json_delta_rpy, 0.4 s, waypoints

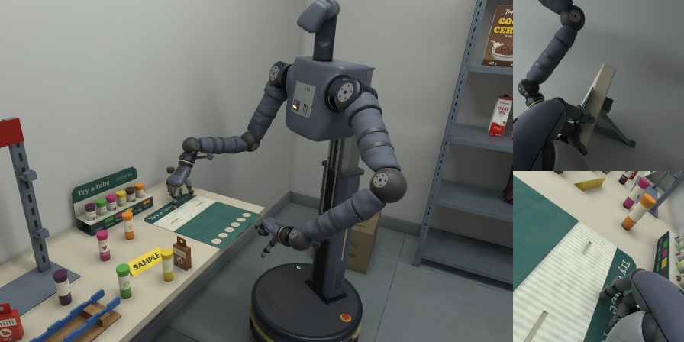R 543 -146 814, -4 8 -100, 82 58 1, 68, tips 15 -12 123, 15 98 126, 7 43 74, -10 40 66, -21 39 60. L 347 150 764, 37 -52 -77, 25 85 -46, 72, tips 15 12 123, 15 -105 124, 6 -44 75, -10 -40 66, -21 -39 60. Base. Camera 888 1129 1502, -43 -82 -39, -89 45 4

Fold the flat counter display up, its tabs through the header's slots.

{"right": {"position": {"x": -0.9, "y": -1.9, "z": -5.1}, "rotation": {"roll": 1.1, "pitch": 1.2, "yaw": 0.1}, "grip": 0.55, "thumb": {"thumb_x": 0.1, "thumb_y": 2.4, "thumb_z": 0.8}, "index": {"index_x": 0.3, "index_y": -7.1, "index_z": 1.3}, "middle": {"middle_x": 0.0, "middle_y": 0.0, "middle_z": -0.1}, "ring": {"ring_x": 0.0, "ring_y": 0.6, "ring_z": -0.1}, "little": {"little_x": 0.2, "little_y": 0.0, "little_z": 0.0}}, "left": {"position": {"x": 9.9, "y": -12.6, "z": 31.0}, "rotation": {"roll": 0.6, "pitch": 0.3, "yaw": 0.4}, "thumb": {"thumb_x": -0.1, "thumb_y": -0.3, "thumb_z": 0.1}, "index": {"index_x": -0.1, "index_y": -0.3, "index_z": 0.5}, "middle": {"middle_x": 0.3, "middle_y": 0.3, "middle_z": 0.4}, "ring": {"ring_x": 0.0, "ring_y": -0.1, "ring_z": 0.0}, "little": {"little_x": 0.3, "little_y": -0.1, "little_z": -0.1}}}
